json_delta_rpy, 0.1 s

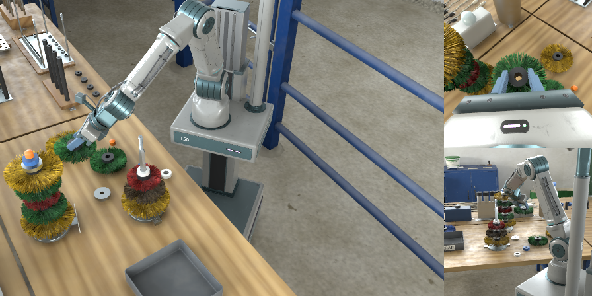R 552 -283 1010, 12 -70 -71, -98 -18 1, 42. Base. Camera 1478 436 1944, -73 -20 -65, -30 95 5

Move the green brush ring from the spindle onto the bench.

{"arm": {"position": {"x": -1.3, "y": -11.7, "z": -21.0}, "grip": 0.29}}
